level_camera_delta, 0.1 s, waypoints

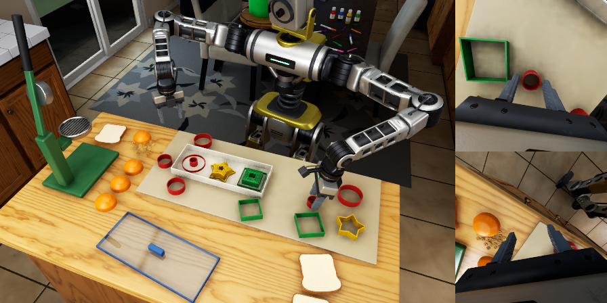R -228 821 1048, 0 100 0, 91 0 42, 64. L 275 864 674, -17 99 2, 10 0 100, 48. Base. Camera 1843, 0 69 72, 100 1 0

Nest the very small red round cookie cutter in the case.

R500500499 L500505500500499500500 B500500500
